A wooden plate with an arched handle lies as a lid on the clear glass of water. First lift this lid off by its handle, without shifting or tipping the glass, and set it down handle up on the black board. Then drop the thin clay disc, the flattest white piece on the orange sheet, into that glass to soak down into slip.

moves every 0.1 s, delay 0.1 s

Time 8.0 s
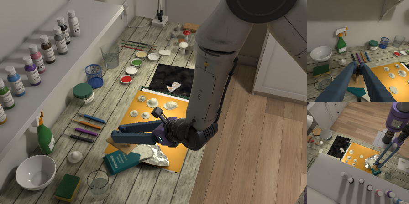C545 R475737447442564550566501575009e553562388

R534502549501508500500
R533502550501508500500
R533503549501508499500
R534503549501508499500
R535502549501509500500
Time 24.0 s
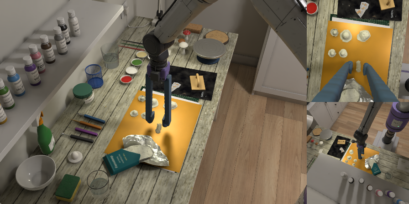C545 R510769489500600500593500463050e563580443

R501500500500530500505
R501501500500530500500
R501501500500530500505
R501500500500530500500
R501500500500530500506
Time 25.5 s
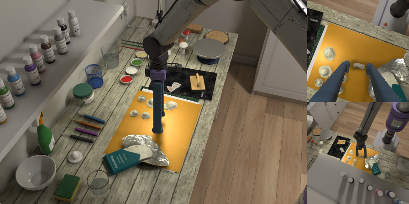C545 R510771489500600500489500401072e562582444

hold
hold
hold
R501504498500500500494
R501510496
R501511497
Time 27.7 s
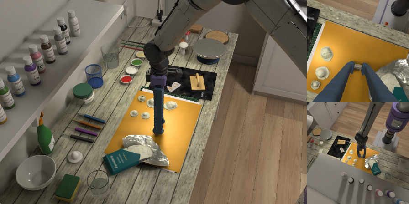C545 R510777488500600500489500401031e560585445

hold
R501501499500500500496
R501501499
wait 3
R501499499
R501498500
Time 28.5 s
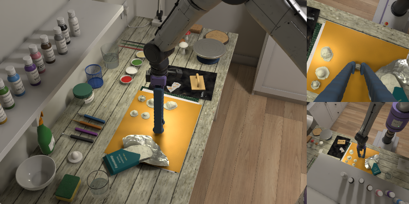C545 R510777488500600500489500401021e560585445

R501496500
R501493499
R501488499
R501485500
R501482500
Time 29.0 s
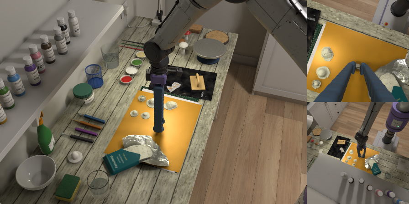C545 R510774488500600500489500401019e561582444

R501484500
R500490499
hold
hold
hold
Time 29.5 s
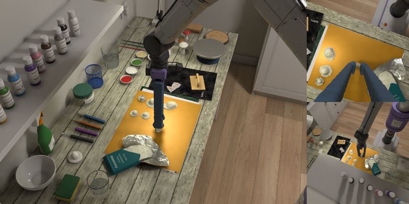C545 R510769488500600500489500401019e563580443

R501504500500500500533
R501510500
R501513500
R501512500
R501510500
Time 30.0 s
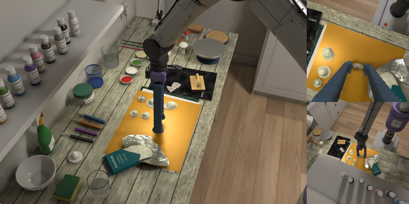C545 R510773488500600500489500401052e561582444

R501508500
R500505500
R500503500
R500502500
R501501500
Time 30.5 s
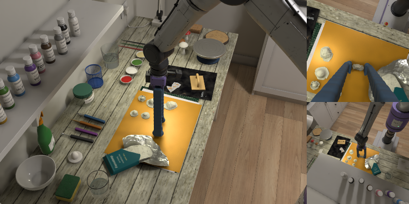C545 R510778488500600500489500401052e559586445

R501500499
hold
hold
R501500500500500500490
R501500500500500500490
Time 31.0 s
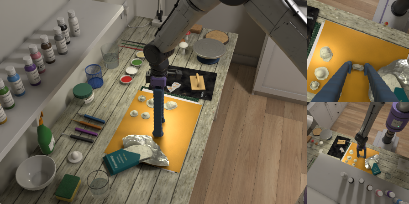C545 R510779488500600500489500401047e560586446

R501500499500500500490
R501500499500500500490
R501500500500500500490
R501501500500500500490
R501501499500500500490
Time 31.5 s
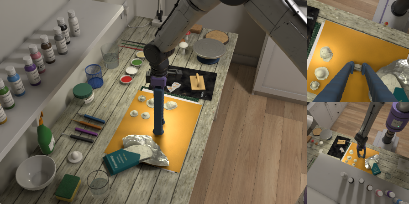C545 R510778488500600500489500401028e560586446

R501501499500500500490
R501500500500500500490
hold
R501500499500500500492
hold
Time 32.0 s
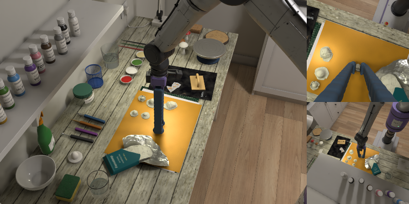C545 R510778488500600500489500401016e560586446

hold
hold
R501499500
R501497500500500500509
R501494500500500500490
R500491500500500500497
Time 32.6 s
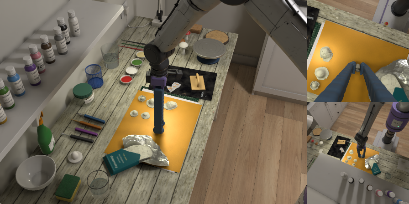C545 R510778488500600500489500401015e560585445

R500487500
R501484499
R501482499500500500493
R501482499500500500493
R501488500
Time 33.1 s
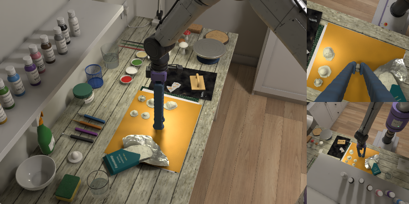C545 R510770488500600500489500401011e563580443

R501495500499500500505
hold
R501499500500500500493
R501498499
R501498499500500500505
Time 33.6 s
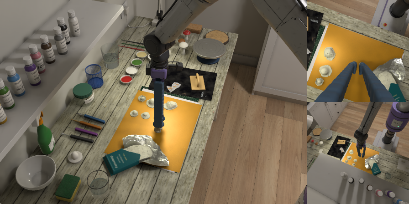C545 R510769488500600500490500401005e563580443

hold
hold
R501498499500505500522
R501499498500512500526
R500499498500519500500
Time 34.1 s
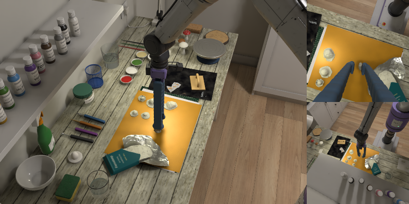C545 R510769488500600500484500401040e563580443

R500499497500524500504
R500499497500527500500
R501500497500529500503
R501500496500530500500
R500500496500530500504
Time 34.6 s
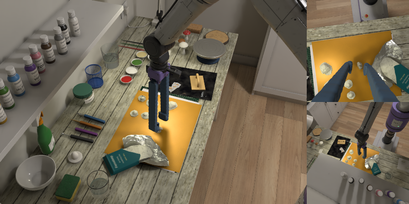C545 R510770486500600500435500424048e562579442

R500499496500529500500
R500499497500530500504
R500499497500530500500
R500499496500529500503
R500500497500528500500
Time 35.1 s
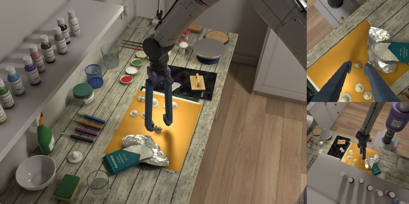C545 R510770484500600500406500466058e562579441

R500499497500525500500
R500499498500520500500
R501499498500513500500
R501499499500507500500
hold
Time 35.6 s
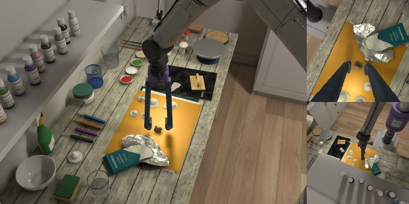C545 R510771483501600500400501503059e561580441

hold
R500504501500499501497
R499510502
R500513501500500500500
R500512500
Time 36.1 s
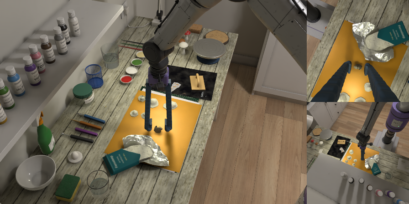C545 R510775484500600500400500503056e560583442

R500509499
R501506500
R501502500
hold
hold
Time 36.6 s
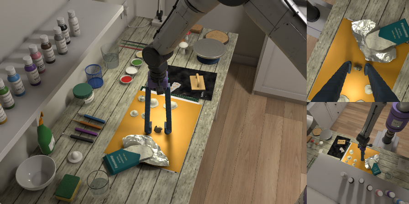C545 R509778484500600500400500503056e559585443

R500498499500500500473
hold
hold
hold
R501499500500500500497
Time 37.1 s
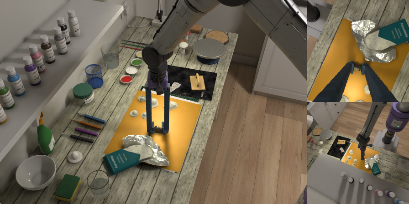C545 R509778484500600500400500503030e558585443

hold
hold
hold
R501498500500500500492
R501499500
R501499500500500500490
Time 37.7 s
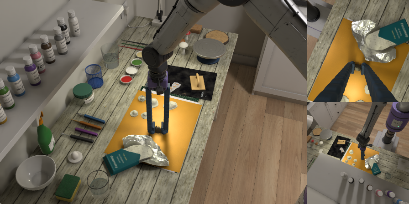C545 R509778484500600500400500503024e558585443

hold
R501499499500500500505
hold
hold
hold
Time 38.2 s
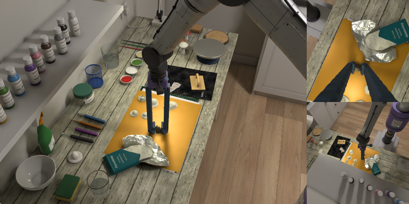C545 R509778484500600500400500503024e558585443

hold
hold
hold
R501498500500500500496
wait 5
R500497499
R500495499
R501491500
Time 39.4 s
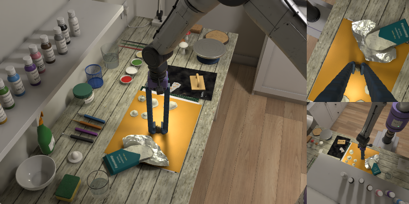C545 R509778484501600500400501503021e558585443

R501488500
R501486500
R501485500
R501486500
R501489500
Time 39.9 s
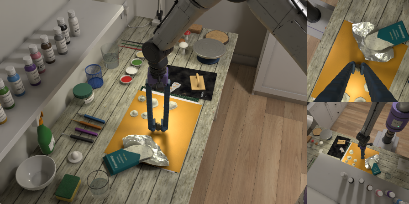C545 R510772484500600500400500503021e561580441

R500494499
R500497500
hold
hold
R497491494500499501500
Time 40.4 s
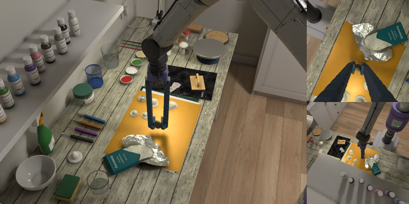C545 R509770484501600500400501503021e561579441

R492483488501497502500
R488476483504493504500
R486475480506488507500
R484475478507486508500
R484475477507486508500
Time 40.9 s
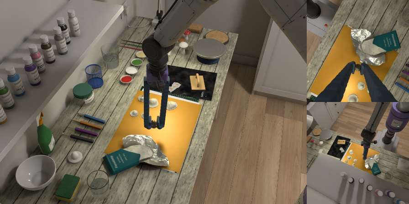C545 R504762477494600505400494492021e564570432

R482478476506485508500
R482480475506485508500
R481481475507485508500
R481483474507485508500
R480485473507485507500
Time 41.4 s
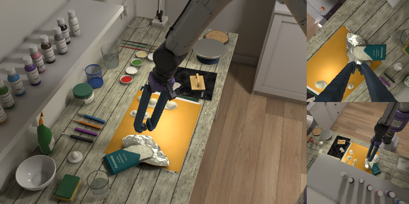C545 R494751464476596515408483464021e569558418

R480488473507485507500
R478490471508485507500
R477491468508485507500
R475493465508485507500
R476495466508485507500
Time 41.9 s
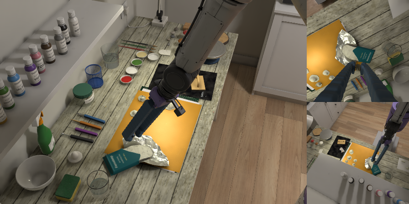C545 R483745449459589520425480437021e569553407

R477496468508485507500
R477496468508484507500
R476497467508484507500
R476498468508485508500
R475499467509485508500
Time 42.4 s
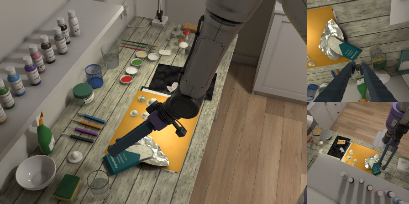C545 R470743431443580521448485416021e562556398

R475501466509485508500
R476501467509486508500
R478502470508488507500
R483502476507490506500
R489501484505493505500
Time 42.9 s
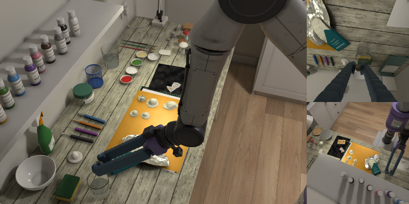C545 R456745414429568517473496404021e550566391

R495499492
hold
R501498500500499501500
hold
hold
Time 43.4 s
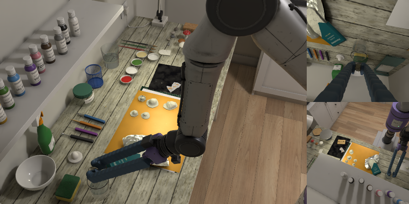C545 R453745409425564516479500402021e546570389

R503505500
R504511500
R504513500
R504510500
R504505500
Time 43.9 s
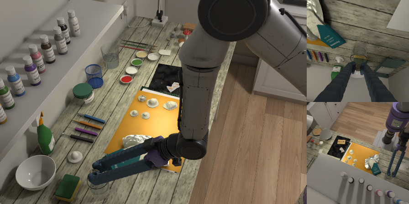C545 R454749409425564516479500402021e543573390

R502500500500500500525
hold
hold
hold
hold
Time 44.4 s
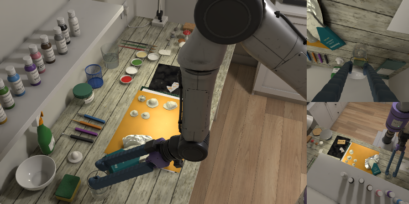C545 R455751409425564516479500402046e541575391

hold
R501497500500500500515
R501489500
R503478499500500500540
R509465498500500500531
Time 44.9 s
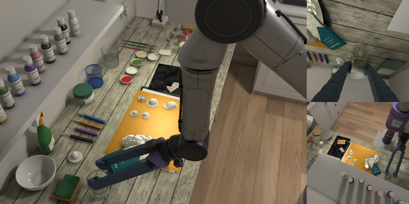C545 R455750409425564516479500402061e543574391

R515457496500500500540
R521455495500500500529
R525459495500500500526
R521469496
R513480497
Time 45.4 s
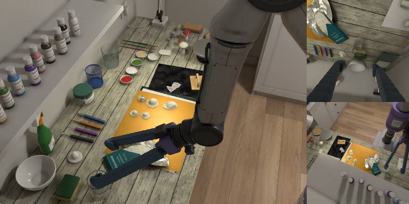C545 R463729407425564516479500402134e561554387

R506490498
R503496500
hold
hold
hold
